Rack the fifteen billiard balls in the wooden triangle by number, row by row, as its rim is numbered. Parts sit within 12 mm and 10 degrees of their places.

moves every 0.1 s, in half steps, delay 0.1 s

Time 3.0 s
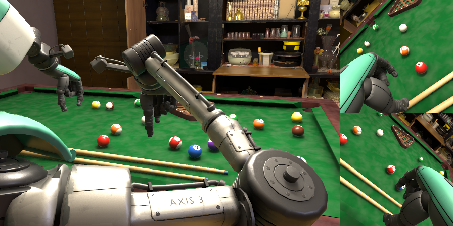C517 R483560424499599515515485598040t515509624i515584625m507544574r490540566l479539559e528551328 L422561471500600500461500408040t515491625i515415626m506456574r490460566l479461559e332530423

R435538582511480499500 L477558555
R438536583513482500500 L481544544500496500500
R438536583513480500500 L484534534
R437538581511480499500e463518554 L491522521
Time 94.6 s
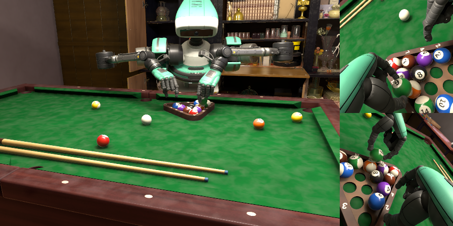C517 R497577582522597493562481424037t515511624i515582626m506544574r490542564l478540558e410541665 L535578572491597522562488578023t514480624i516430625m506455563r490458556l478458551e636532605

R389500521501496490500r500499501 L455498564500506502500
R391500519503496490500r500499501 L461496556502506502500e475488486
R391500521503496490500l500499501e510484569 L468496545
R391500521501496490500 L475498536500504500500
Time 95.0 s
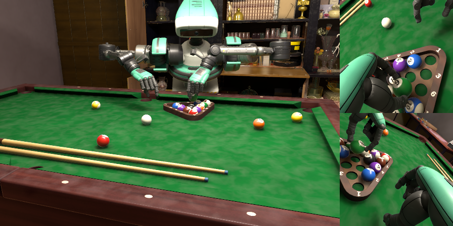C517 R474577586530595494561476425037t515511624i515582626m506544574r490540566l479540559e411534685 L526578585491597522565489575022t516480625i516430625m506455563r490457556l478458551e631530602

R391500521501496488500 L484500523
R393500521503496488500 L493498511
R393500521503498490500
R393500521501498490500
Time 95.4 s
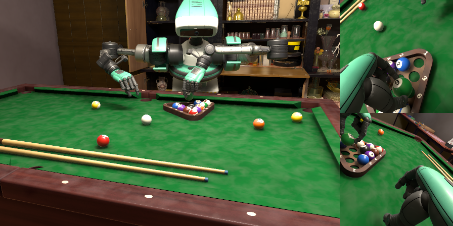C517 R452577591538592496561472426037t515511624i515582626m506544574r490540566l478539560e413534692 L523578589492597522566489574022t516480625i516430625m506455563r490457556l478458551e629530601

R391500521501496490500
R391500519501496490500
R393502519503496490500
R393502519503498490500 Lt500486497
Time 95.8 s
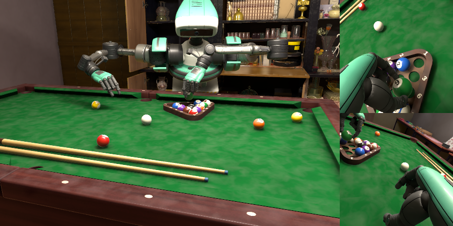C517 R429577595545589496559467427037t515511624i515582626m506544574r490540566l478539560e412535691 L523578589491597522566489574022t516480625i516430625m506455563r490457556l478458551e629530601

R401506518501498490500
R411514518501498492500
R433524514501498494500
R458532508504498496500
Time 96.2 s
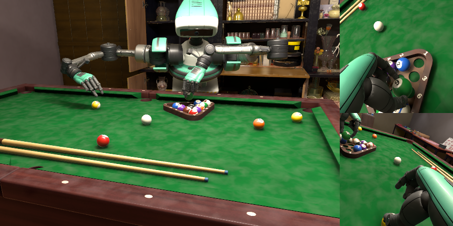C517 R409579598551586497558463427037t515511624i515582626m506544574r490540566l478539560e410537684 L523578589491597522566489574022t515480625i516430625m506455563r490457556l478458551e629530601

R480528502502498498500
R494514501
R500504502500500500500
hold
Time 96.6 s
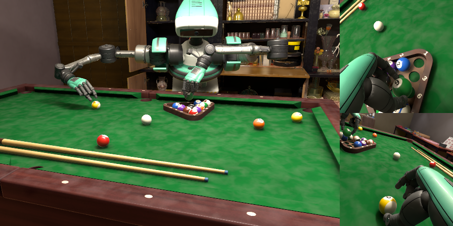C517 R405583599553585499558463428037t515511624i515582626m506544574r490540566l478539560e410538681 L523578589492597522566489574022t515480625i516430625m506455563r490457556l478458551e629530601

hold
R504510498t501505500i500495500 L500508502
R506520496502500500500 L500516502
R508526495502500498500i500495500 L500524502
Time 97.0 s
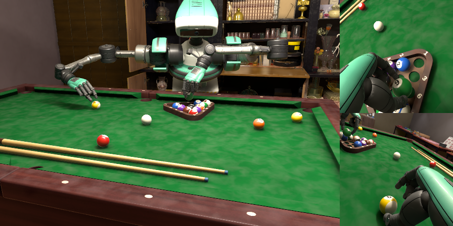C517 R406586599553585499558463427032t515514624i515578626m506544574r490540566l478539560e410538680 L523580590491597522566489574022t515480625i516430625m506455563r490457556l478458551e629531601

R507526493t500504500i500495500 L500528502
R505520494t500504500i500495500 L500530504
R504514496t500504500i500495500 L500526502
Rt500504500i500494500 L500520500498500500500
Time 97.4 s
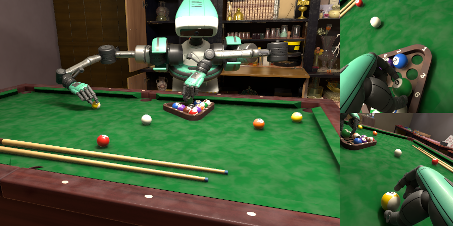C517 R407590597554584499557463427025t515518624i515573626m506544574r490540566l478539560e410539679 L523586590492597522566489574022t515480625i516430625m506455563r490457556l478458551e629534601

Rt500504500i500494500 L500516500
Rt500502499i500496499 L500514502
Rt500508499i501492498m500500499r500501498l501501498 L500510500
Rt500513497i501487496m500500497r500500497
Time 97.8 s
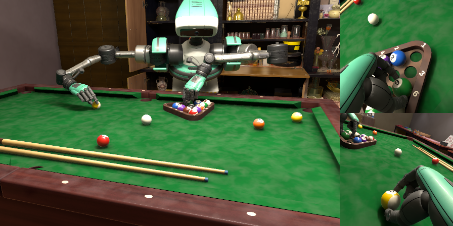C517 R407590597554584499557463427024t515519624i515572626m506544574r490540566l478539560e410539679 L523589590492597522566489575022t515480625i516430625m506455563r490457556l478458551e629535601

Rt500515498i501486497l501501497 Lt502485497i501514497
Rt501515497i501486497m500500497r500500497
R500500500m500500497r500500497l501500498
R500496500m500500497l500500498 Lt501489498i501510498
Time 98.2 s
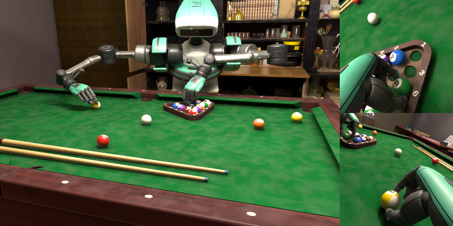C517 R407590597554584499557463427022t515521624i515571625m506544570r490540562l479540556e410539679 L523589590492597522566489575023t515480625i515430625m506455563r490457556l478458551e629535601

R502478500m500500497r500500497l500500498 L500502500t501496499i501503499
R506456499 Lt500501500i500499500
R528436498500494500500m500500497r500501497l500501498 Lt500501500i500498500
R554430493500490500500 L500498500t500502500i500498500
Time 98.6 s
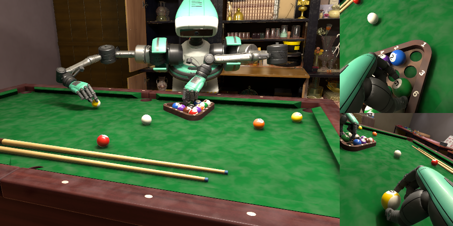C517 R409583597554584500558463428022t515521624i515571625m506544566r490540559l478540554e410538681 L523589590492597522566489575025t515482624i515429625m506455563r490457556l478458551e629535601

R579446489500486500500m501500497r500501498l500501498e504500518 L500484500t500502500i500498500e500486500
R597470486500486500500 L501466494t500506500i500494500m500500502r500501501l500501501
R607488485500484498500 L514450477498504498500t500507500i500490500m500501506r500503503
R609494485500484498500m500501499r500501499l500501499 L530444455496506494500t500505500i500492500r500502506l500501504
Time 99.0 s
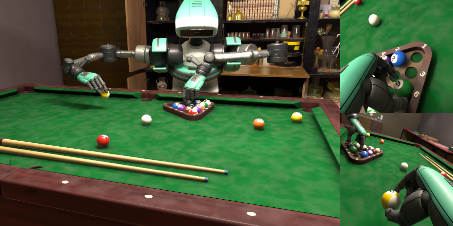C517 R425575595553585505565463433022t515521624i515571625m507544564r490541557l478541552e410537684 L523585589492597521566489574030t515485624i515425625m506455564r490458557l478459551e630532601

R609498487500484498500 L547460438495510490500m500500506l501501503
R609498485498486500500 L558478425493512489500m500500506l501501506
R609500485498486500500r500501499 L565492418493514489500r500500502e526498518
R611498485500486500500 L567496418493514489500m500500503r500500502l500501504
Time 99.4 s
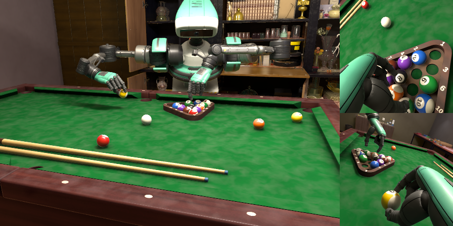C517 R451575592552585511573463442022t515521624i515571625m507545563r490542556l478542551e410538680 L535577573501599517571487569037t515489624i515418625m506456573r490460562l479461557e635531605

R609498485500486498500 L565498418491512489500r500500502l500500502
R609500485500484498500 L565502418491512489500m500500501r500500502
R609498485500484498500 L567500418491514489500r500500502l501500501
R609498487500486500500 L567500418491514489500
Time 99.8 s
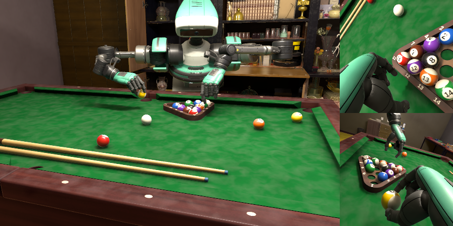C517 R471575590551584517578463450022t515521624i515571625m507545563r490542556l478542551e409540670 L548577557509599512576485564037t515489624i515418625m506456574r490460565l478461559e637532606

R609498487498486500500 L567500418491512489500r500500501e498498498
R609498485498486500500 L566500420491512489500
R609498485500486500500e515514418 L565498418491514489500
R609496485500486498500e521508416 L567500418491514489500
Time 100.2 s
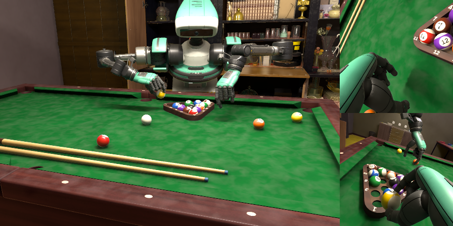C517 R497575586549584523584463459022t515521624i515571625m507545563r490542556l478542551e411544655 L564577537519598504581482556037t515489624i515418625m506456574r490460566l479461560e636532605

R609498487498486498500 L567500418491514489500
R607500487498486500500 L566502420491512489500
R599502488500486500500 L558508429493512489500
R585506487500488500500e540508428 L551514439493510491500
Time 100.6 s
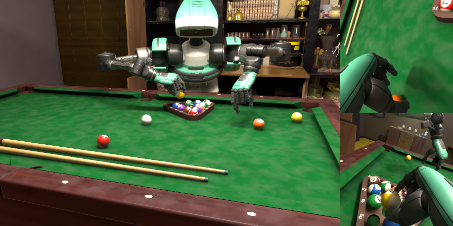C517 R517575584546584527587463468022t515521624i515571625m507545563r490542556l478542551e419547637 L576578522526597498584479551037t515489624i515418625m506456574r490460566l479461560e631534602

R563514491500492498500e532506449 L535522459493508493500
R540518495498494498500 L518528476494506495500
R518514498 L507520491
hold
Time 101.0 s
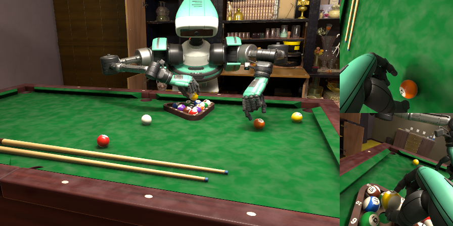C517 R529579583545584530589462474022t515521624i515571625m507545563r490542556l478542551e424548629 L583583514530595493585477547037t515489624i515418625m506456574r490460566l479461560e629536600

hold
R500498502
hold
hold
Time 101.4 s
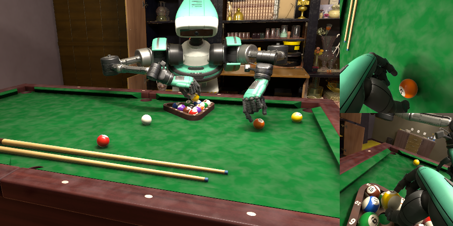C517 R529579583545584530589462474022t515521624i515571625m507545563r490542556l478542551e424548629 L583583514530595492585477547037t515489624i515418625m506456574r490460566l479461560e629536601

R498508500t500514497 L500510502t500495500i500505500
R498516500500500502500 L502518504500502500500
R498524500 L504524506t500495500i500505500
R500528500 L504520504t500496500i500505500
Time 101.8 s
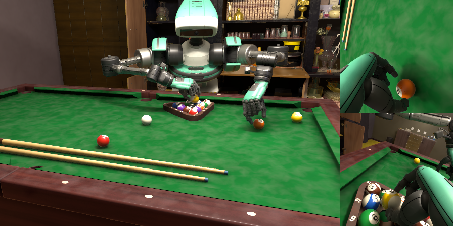C517 R528582583544584530589463473022t514521624i515571625m507545563r490542556l478542551e424549629 L584586515530595492586477546030t515485624i515423625m506456574r490460566l479461560e630537601

R498528500 L504518504t500496500i500505500
R498526500 L502512502t500496500i500505500e502498502
R500522500 L502506502t500496500i500505500
R500518500 Lt500501500i500502500
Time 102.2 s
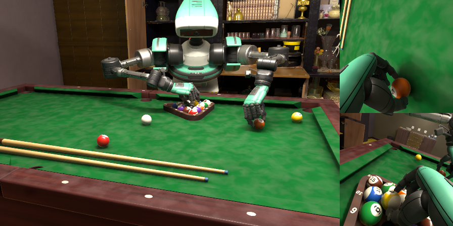C517 R528588583544584530589463474022t514521624i515571625m507545563r490542556l478542551e424552629 L584589515530595492586477546025t515481625i515427626m506456574r490460566l479461560e631538601

R500512500 Lt500495499i500505499m500500499
R500508500 Lt501489498i501510498m500500497r500500497l500500498
Lt501484497i501514497
Li502513497m500500497r500500497l501500497
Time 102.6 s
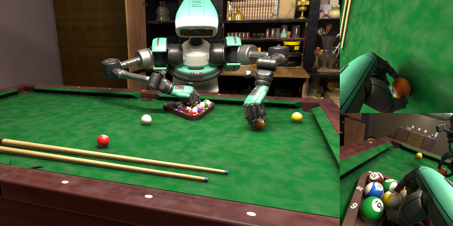C517 R528590583544584530589463473022t514521624i515571625m507545563r490542556l478542551e425553629 L584589515530595492586477546023t515480624i515429625m506456572r490460563l479461558e631538601

Lt501485497i502515497m500500497r500500497l501499497
Lm500500497
R500500500t501511498i502489498 L500496500m500500497r500500497l500500498
Rt500504499i500496499 L500484500m500500497r500499497l500500498
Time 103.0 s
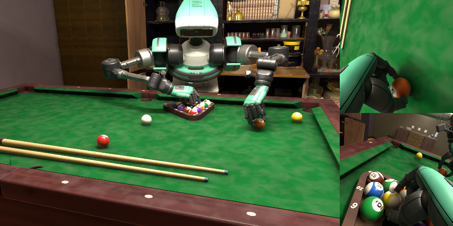C517 R528590582544584530589463473023t514521624i515571625m507545563r490542556l478542551e425553629 L584589515530595492586477546023t515480624i515429626m506456568r490460561l479460555e631538601

Rt500499500i500501500 L498466502500502500500
Rt500499500i500501500 L489446511500506500500m500500497r500499497l500499498
R498496500t500498500i500502500 L478436522500514500500
R492482503t500498500i500502500 L463442539500522500500
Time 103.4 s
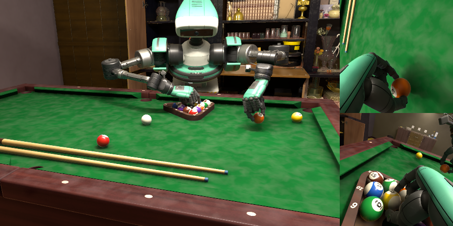C517 R528589582544584530589463473026t514518624i515573625m507545563r490542556l478542551e425553629 L581578518529595490589477540023t515480624i515429626m506456565r490459557l478459553e631535602

R486464499500502500500t500495500i500506500m500499502r500499501l500499501 L452458552500526498500m500499498r500499499l500499498
R471450486500512500500t500493500i500509500m500499505r500497503l500500503 L443476561500528500500e511486507
R455446470500522500500m500498507r500498506l500499504e476470528 L437490566500530500500
R442458451500530500500m500499507l501498506e477472532 L437498565500530500500r499499499
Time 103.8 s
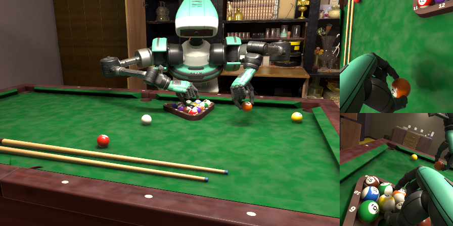C517 R522581579547585526586463466035t514512624i515581625m507544567r490540559l478541554e421549633 L571574529528595484594476524023t515480624i515429626m506455563r490458556l478459551e633532603

R437474439500536500500t501499500m499500506r500500503e480480530 L437498566502528500500
R436490431500538500500r500500502l500500502e484490525 L437500566502528500500
R436498427500538500500r500500502l500500502 L437500566502530500500
R438498429500538500500m500500501r500500502 L439496565500530502500
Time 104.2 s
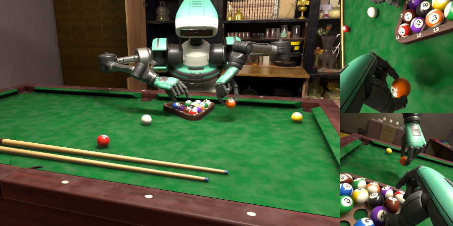C517 R510578564552584513575463445037t515511624i515582625m506544573r490540563l478540558e418546638 L557574542524595479597476503023t515480624i515429626m506455563r490457556l478459551e633532603

R438498431500538500500r500500502 L439498567500530502500
R438498429500538500500r500500502 L437500565500530500500
R438498427498540500500 L437500565502528500500
R438500427498540500500e498486502 L439500565502528500500e477496488
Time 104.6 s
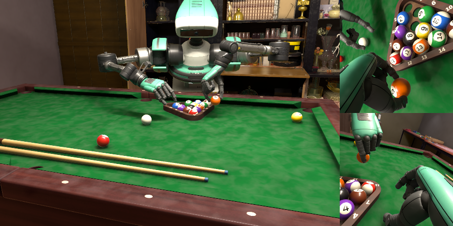C517 R497578549554584499556463426037t515511624i515582625m506543574r490540565l478540559e417545640 L544575556519595474595476482023t515480624i515429626m506455563r490457556l478459551e630533601

R440498429498538502500 L439498565500530500500e473494486
R440498429500538502500 L439498565500530500500e469494485
R440500429500540500500 L439500565500528500500e464498483
R440502429498540500500 L441502561500528500500e462500483
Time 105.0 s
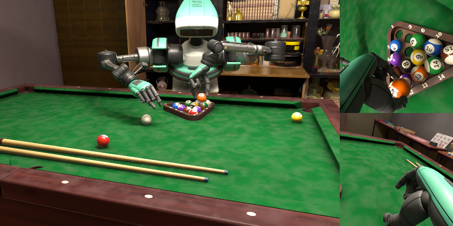C517 R484578533551584484534463413037t515511624i515582625m506543574r490540566l478540559e418543638 L531575569514595471589475463023t515480624i515429626m506455563r490457556l478459551e623532598

R442498429498538500500 L443500559500528502500e463500485
R442496429498538502500 L450504554502524502500e465500487
R442498429498540502500 L458508546502520500500
R442500427500540500500 L471514533500516500500
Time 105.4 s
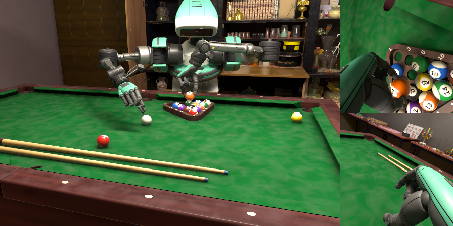C517 R469578515544584469506463407037t515511624i515582625m506543574r490540566l478540559e420539633 L519576581508595469581475446023t515480624i515429626m506455563r490457556l478459551e615532595

R442498427500540500500 L482516520500512500500
R442498427498540502500 L493512511500508500500
R442496427498540502500
R441498425498540500500 L500500500500500502500
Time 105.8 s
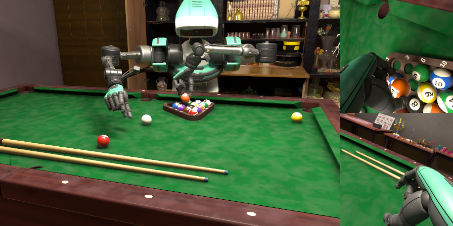C517 R458578501535584459483463409037t515511624i515582625m506543574r490540566l478540559e426536625 L518578583507595468578475442023t515480624i515429626m506455563r490457556l478459551e613533594

R441502425500540500500 L500498500
R444510430500538502500e556508445
R450514436500536502500e562510447
R466526455498530502500e553516457
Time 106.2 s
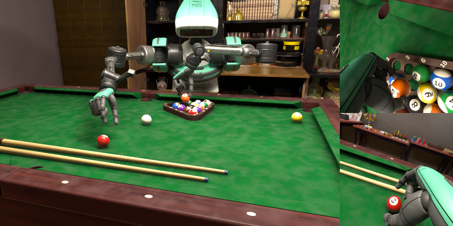C517 R445580485522584451458463417037t515511624i515582625m506543574r490540566l478540559e437537614 L517579583506595469578476442023t515480624i515429626m506455563r490457556l478459551e614533594

R484532473498522500500
R493522491498512500500
hold
hold
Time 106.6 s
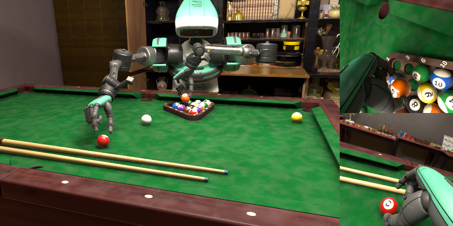C517 R443584483518584449452462421037t515511624i515582625m506543574r490540566l478540559e442540611 L517578583506595469578476442023t515480624i515429626m506455563r490457556l478459551e614533594

hold
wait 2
R502500500
hold
hold
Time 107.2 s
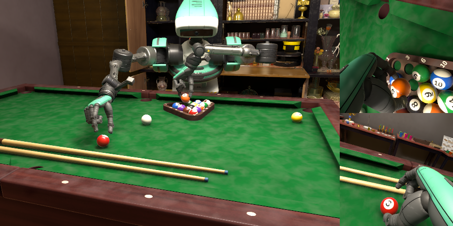C517 R444584483518584449452462421037t515511624i515582625m506543574r490540566l478540559e442540611 L517578583506595469578476442023t515480624i515429626m506455563r490457556l478459551e614533594

hold
R498508500502502500500t500505500i500495500 L500506500
R496520498 L500514500
R494526497t500505500i500495500 L500522500
R494524497t500504500i500495500 L498522500
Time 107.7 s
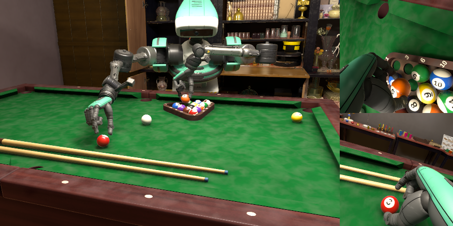C517 R443587483518585450451463421031t515515624i515578625m506543574r490540566l478540559e443542610 L517581583506595469578476443023t515480624i515429626m506455563r490457556l478459551e614535594

R496518496t500504500i500495500 L498522502
R498514498i500495500 L500520502
R498506498t500504500i500495500 L500516502
Rt500504500i500495500 L500514500
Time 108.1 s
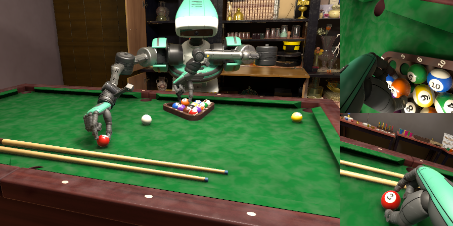C517 R442591482518585450451463421024t515519624i515573625m506543574r490540566l478540559e445544609 L517585583506595469578476443023t515480624i515429626m506455563r490457556l478459551e614537594

Rt499500500i500499500 L500510502
Rt500505499i501494499 L500508500
Rt501510498i502488497m500500497r500500497l501500498
Rt501514497i502485496 Lt502485497
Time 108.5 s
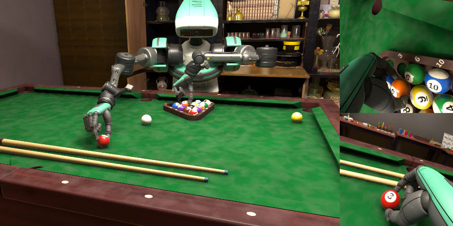C517 R442591482518584450451463421023t515520624i515572626m506543574r490540566l478540559e445544609 L517588583506595469578476443023t515480624i515429626m506455563r490457556l478459551e614538594

Rm500500497r500500497l501500497
Rt501514497i501486497m500500497r500500497
R500494500m500500497r500500497l500500498 Lt501489498i501511497
R500478502m500500497r500500497l500500498 L500500502t500496499i500504499
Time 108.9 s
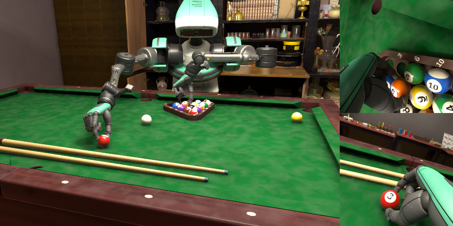C517 R442591482518585450451463421021t515521624i515571625m506543569r490540562l479540556e445544609 L517588583506595469578476443023t516480624i515429626m506455563r490457556l478459551e614538594

R502456504500498500500m500500497r500500497l500500498 Lt500501500i500499500
R509436517500488500500
R519432535500478500500m500500497r500501498l500501498e449458538 L502494502t500502500i501499500
R531446554500470500500e438462549 L500480502t499503500i500498500e498484500
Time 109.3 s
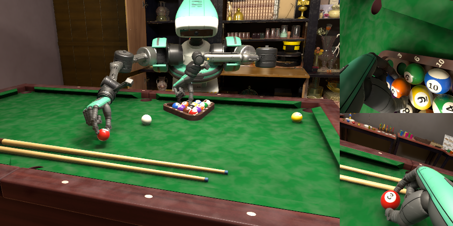C517 R444582484520585451455463418021t515521624i515571625m506543566r491540559l479540554e439538613 L517588583506595469578476443024t516481624i515428626m506455563r490457556l478459551e614538594

R540466567502464500500 L502464502t500506500i500493500m500501502r500501502l500501501
R544484575502462500500m500501498r499501499l500501498 L521454492500492502500t500507500i500491500m500501506r500501504l500501504
R547492576500462498500 L548452480502480504500t500505500m500502507l500501503
R549498576500462498500 L572464470504472506500i500496500m500501507r500501506l501501505
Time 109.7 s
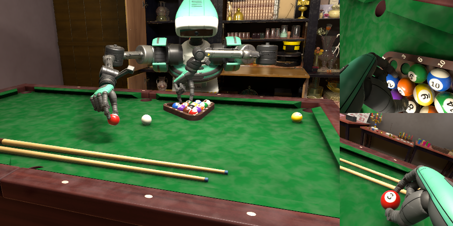C517 R453576500533585458479463409022t515521624i515571625m506544563r490541557l478541551e427535625 L522579581506595469582477448035t515488624i515419626m506457568r490458559l478460554e619534596

R549498576500462500500m500501500r500501499 L585480463504466506500m500500505e577498536
R549500576500464500500 L591492458504464506500m500499504r500499503l500500503e582502543
R549498576500464498500 L591496458504464506500r500500502l500500502e578506548
R549500578502462498500 L591498458504464506500r500500502e568508548
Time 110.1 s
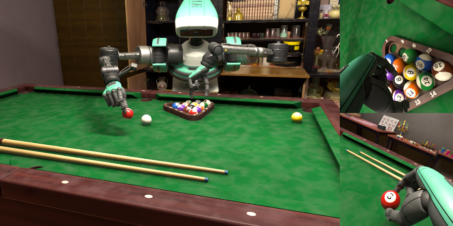C517 R462575513541585466500463407022t515521624i515571625m506545563r490542556l478542551e419538635 L538577574509596474592482466036t515489624i515418626m506457573r490459563l478460557e635535605

R549498576502462500500 L591498458504464506500l501500501e564508551
R551498576500462500500 L593498458504464506500l501500501e559506553
R551500576500462498500 L593500458505464508500r500501501
R548498574502462498500 L593498458505464508500
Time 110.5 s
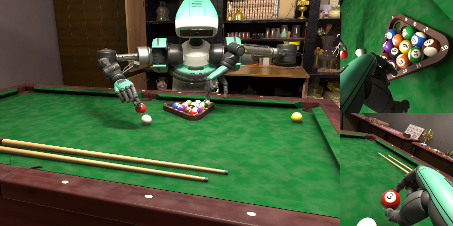C517 R474575532549585479527462411022t515521624i515571625m506545563r490542556l478542551e416541642 L560576564510598480599489494037t515489624i515418626m506456574r490459565l479460559e648536616

R548500574502462498500 L591500460504464506500
R548500574502462500500 L591498456504464506500
R549500576500464500500 L593498456504462506500
R549498576500464498500 L593498458504462506500
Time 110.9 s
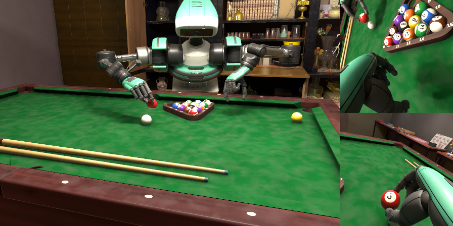C517 R483575546552585491547463420022t515521624i515571625m506545563r490542556l478542551e414543647 L577576556509599486598494517037t515489624i515418626m506456574r490460566l479460559e655538625

R548498574502462498500e497498508 L593498460502464506500
R548500574502462500500 L593500458502464506500e516496529
R550498574502464500500 L593500456504464506500
R550498574502464500500 L591498458504464506500
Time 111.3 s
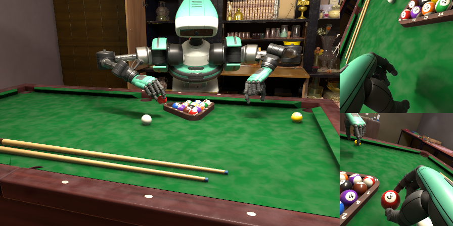C517 R493575562553585505566463434022t515521624i515571625m506545563r490542556l478542551e413544648 L597577548507599491591497542037t515489624i515418626m506456574r490460566l479460559e659538631

R550498574500464498500 L591496458502464506500
R550500574500462498500 L595498458502464506500
R548500572502464500500e505498488 L593502458504464506500
R546502568502466500500 L585508463504466506500
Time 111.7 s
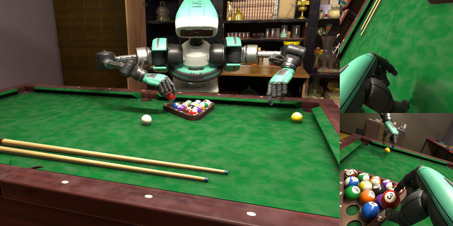C517 R503575578550584518580462454022t515521624i515571625m506545563r490542556l478542551e414544647 L616576539504600496577500564037t515489624i515418626m506456574r490460566l479460559e660539633

R541506563500468500500 L574512468502470506500
R532516547502474500500 L552520478502476504500
R521520530502480500500 L531526485500482502500
R509514513 L513520493500490500500
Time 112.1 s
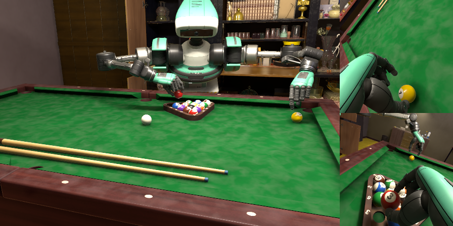C517 R510577590545584529588463471022t515521624i515571625m506545563r490542556l478542551e415545644 L629580533500600499562501578037t515489624i515418626m506456574r490460566l479460559e660540633

hold
hold
hold
hold
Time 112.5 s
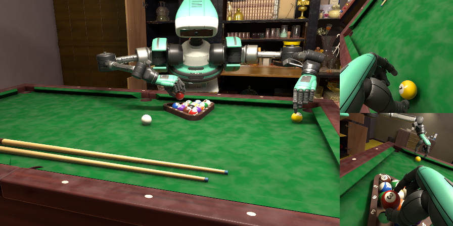C517 R511578591545584530589463473022t515521624i515571625m506545563r490542556l478542551e415546644 L630582532500600499560501580037t515489624i515418626m506456574r490460566l479460559e660540633

hold
R500508500 L500510502t500495500i500505500
R502518500 L498520502
R502526500 L498528502t500495500i500505500
R502528500 L500526502t500496500i500505500
